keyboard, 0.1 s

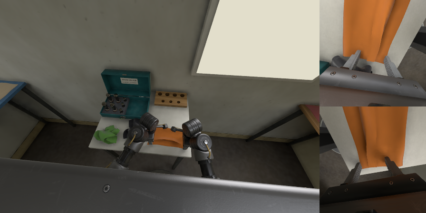R 155 724 236, 0 100 -1, 9 1 100, 68. L -52 724 267, 0 100 -1, -9 -1 -100, 68. Base. Head 5 55. Camera 740, 0 82 57, 100 0 0

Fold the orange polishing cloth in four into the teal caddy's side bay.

R> r5 L> r5 w1
